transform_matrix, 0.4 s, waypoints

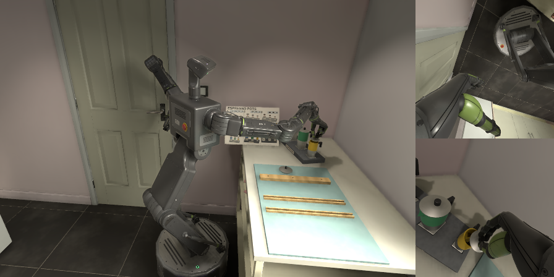R 691 -345 179, 0 1 -100, 93 -36 0, 5, tips 14 36 124, 24 57 126, 6 55 123, -10 43 56, -22 42 51. L 25 380 161, -88 -37 -29, -21 -25 94, 96, tips 15 12 123, 21 -106 124, 4 -106 125, -13 -107 122, -28 -104 102. Base. Camera -651 -1074 785, 53 74 -42, 82 -57 2
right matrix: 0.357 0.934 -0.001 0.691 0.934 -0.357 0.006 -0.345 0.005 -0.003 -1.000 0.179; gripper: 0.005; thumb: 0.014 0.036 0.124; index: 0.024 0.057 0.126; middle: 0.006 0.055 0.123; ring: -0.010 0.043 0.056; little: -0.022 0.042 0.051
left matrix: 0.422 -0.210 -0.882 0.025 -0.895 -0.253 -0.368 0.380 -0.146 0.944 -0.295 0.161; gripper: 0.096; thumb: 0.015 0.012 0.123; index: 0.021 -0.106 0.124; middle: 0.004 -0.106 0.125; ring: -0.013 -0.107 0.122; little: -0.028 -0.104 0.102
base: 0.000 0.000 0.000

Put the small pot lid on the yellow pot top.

right matrix: 0.336 0.942 0.003 0.702 0.942 -0.336 0.011 -0.333 0.011 -0.001 -1.000 0.180; gripper: 0.000; thumb: 0.018 0.047 0.120; index: 0.022 0.048 0.123; middle: 0.006 0.053 0.122; little: -0.022 0.042 0.050
